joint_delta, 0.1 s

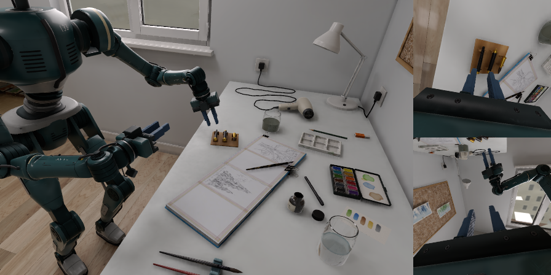R joints 36 6 -24 71 -70 68 90, 527 52 976, 1 100 9, -98 2 -19, 32. L joints 21 43 -14 99 -147 93 132, 497 401 831, 32 17 -93, 83 43 36, 25. Torso joints 379. Base. Camera 1007 -449 1368, -45 72 -53, 83 55 3

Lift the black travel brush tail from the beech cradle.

R505488480480496482643500 L501501500501501502500500 T498
